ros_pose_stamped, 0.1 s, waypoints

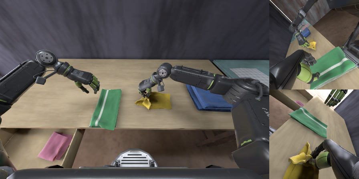R 468 -71 874, -2 -13 -99, 17 98 -13, 4, tips 15 33 126, 22 51 126, 7 52 126, -13 47 122, -27 49 109. L 426 245 970, 0 -7 -100, 1 100 -7, 31, tips 15 -24 124, 21 -70 125, 4 -70 125, -12 -70 121, -28 -72 110. Base. Head 0 49. Camera 101 1 1357, 66 0 -75, 0 -100 0
right_pose: {position: {x: 0.4685, y: -0.0711, z: 0.8739}, orientation: {x: -0.088, y: -0.994, z: 0.067, w: 0.004}}
right_gripper: {position: 0.0038}
right_thumb: {thumb_x: 0.0151, thumb_y: 0.0326, thumb_z: 0.1258}
right_index: {index_x: 0.0219, index_y: 0.0508, index_z: 0.1258}
right_middle: {middle_x: 0.0070, middle_y: 0.0520, middle_z: 0.1261}
right_ring: {ring_x: -0.0127, ring_y: 0.0472, ring_z: 0.1217}
right_little: {little_x: -0.0273, little_y: 0.0490, little_z: 0.1092}
left_pose: {position: {x: 0.4259, y: 0.2449, z: 0.9696}, orientation: {x: 0.007, y: 0.999, z: -0.036, w: 0.001}}
left_gripper: {position: 0.0312}
left_thumb: {thumb_x: 0.0149, thumb_y: -0.0237, thumb_z: 0.1245}
left_index: {index_x: 0.0208, index_y: -0.0698, index_z: 0.1252}
left_middle: {middle_x: 0.0039, middle_y: -0.0701, middle_z: 0.1252}
left_ring: {ring_x: -0.0124, ring_y: -0.0702, ring_z: 0.1214}
left_little: {little_x: -0.0277, little_y: -0.0725, little_z: 0.1095}
base: {forward: 0.0000, left: 0.0000, turn_left: 0.000}
head: {pan: 0.000, tilt: 0.850}

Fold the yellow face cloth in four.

right_pose: {position: {x: 0.4713, y: -0.0642, z: 0.8758}, orientation: {x: -0.118, y: -0.990, z: 0.077, w: 0.004}}
right_gripper: {position: 0.0000}
right_thumb: {thumb_x: 0.0200, thumb_y: 0.0734, thumb_z: 0.1067}
right_index: {index_x: 0.0185, index_y: 0.0298, index_z: 0.1159}
right_middle: {middle_x: 0.0045, middle_y: 0.0407, middle_z: 0.1205}
right_ring: {ring_x: -0.0124, ring_y: 0.0466, ring_z: 0.1211}
right_little: {little_x: -0.0280, little_y: 0.0502, little_z: 0.1091}
left_pose: {position: {x: 0.4259, y: 0.2446, z: 0.9699}, orientation: {x: 0.007, y: 0.999, z: -0.041, w: 0.002}}
left_gripper: {position: 0.0321}
left_thumb: {thumb_x: 0.0148, thumb_y: -0.0237, thumb_z: 0.1247}
left_index: {index_x: 0.0205, index_y: -0.0701, index_z: 0.1258}
left_middle: {middle_x: 0.0039, middle_y: -0.0708, middle_z: 0.1258}
left_ring: {ring_x: -0.0123, ring_y: -0.0706, ring_z: 0.1218}
left_little: {little_x: -0.0278, little_y: -0.0726, little_z: 0.1095}
base: {forward: -0.0001, left: -0.0001, turn_left: -0.001}
head: {pan: 0.000, tilt: 0.845}
